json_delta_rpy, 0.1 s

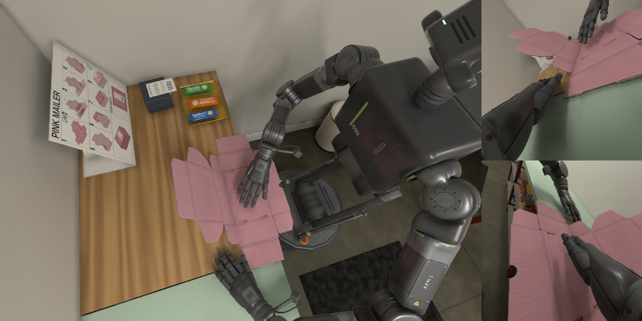R 365 -35 805, 10 11 -99, 63 77 15, 28, tips 56 104 74, 27 144 97, 5 150 106, -17 144 97, -40 123 85. L 520 243 770, 16 -37 -92, -36 84 -40, 29, tips 56 -104 75, 26 -141 100, 4 -153 102, -17 -144 98, -40 -122 85. Base. Camera 561 227 1665, -17 -40 -90, -96 29 6

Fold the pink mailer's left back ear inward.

{"right": {"grip": 0.30}}
